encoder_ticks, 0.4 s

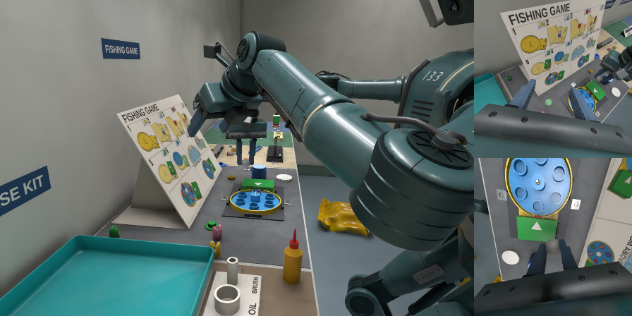R joints 88 13 -88 68 -93 91 -68, 545 -44 91, 1 0 -100, 83 55 1, 26. L joints 74 63 -55 114 -102 66 17, 532 225 242, 63 -38 -67, -52 -85 -1, 66. Torso joints 310. Base. Camera 253 786 374, 34 -89 -30, -93 -36 1
3052,2196,1048,2825,995,3081,1272,26,2887,2770,1424,3342,885,2799,2239,66,310,0,0,2048

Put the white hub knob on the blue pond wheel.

3051,2112,1044,2883,998,3080,1063,17,2887,2770,1424,3342,885,2799,2239,66,310,0,0,2048
